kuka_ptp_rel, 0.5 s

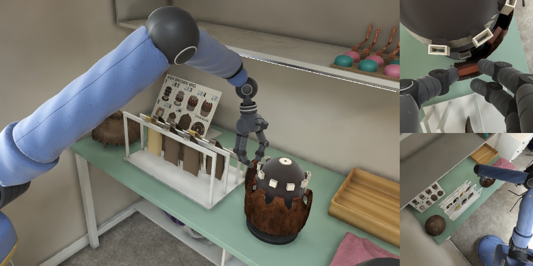R joints -13 133 -19 90 -70 31 -36, 497 -903 235, -20 -20 -96, -61 79 -4, 20, tips 0 -22 176, 15 24 178, -15 17 176. Torso joints 508. Base. Camera -482 -799 850, 88 9 -47, 12 -99 5

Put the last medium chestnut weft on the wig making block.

PTP_REL {A1 0.75, A2 -1.12, A3 -1.69, A4 -0.26, A5 0.79, A6 -1.30, A7 -0.76}
GRIP(4.7)
